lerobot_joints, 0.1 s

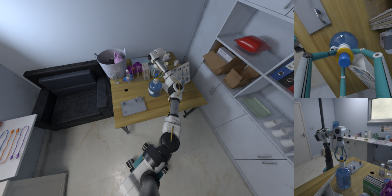R joints 94 62 -74 55 80 -105 73, 567 -681 310, 0 1 -100, 15 -99 -1, 53, tips 0 -29 199, 32 18 200, -28 16 200. Torso joints 363. Base. Head -43 57. Camera 55 -61 1124, 39 -36 -85, -68 -73 0
{"j1.pos": 94.2, "j2.pos": 62.0, "j3.pos": -74.1, "j4.pos": 54.9, "j5.pos": 80.3, "j6.pos": -105.2, "j7.pos": 73.2, "grip.pos": 30, "thumb_x.pos": 0.0, "thumb_y.pos": -28.9, "thumb_z.pos": 198.6, "index_x.pos": 32.1, "index_y.pos": 18.3, "index_z.pos": 199.6, "middle_x.pos": -28.3, "middle_y.pos": 16.5, "middle_z.pos": 199.7, "t1.pos": 362.7, "forward.pos": 0.0, "left.pos": 0.0, "turn_left.pos": 0.0, "pan.pos": -43.0, "tilt.pos": 57.4}

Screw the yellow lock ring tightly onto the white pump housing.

{"j1.pos": 93.4, "j2.pos": 62.0, "j3.pos": -72.3, "j4.pos": 55.1, "j5.pos": 79.4, "j6.pos": -105.7, "j7.pos": 102.2, "grip.pos": 21, "thumb_x.pos": 0.0, "thumb_y.pos": -10.7, "thumb_z.pos": 193.1, "index_x.pos": 0.8, "index_y.pos": 1.6, "index_z.pos": 189.9, "middle_x.pos": -1.5, "middle_y.pos": 0.4, "middle_z.pos": 190.1, "t1.pos": 362.5, "forward.pos": 0.0, "left.pos": 0.1, "turn_left.pos": 0.0, "pan.pos": -43.0, "tilt.pos": 57.4}
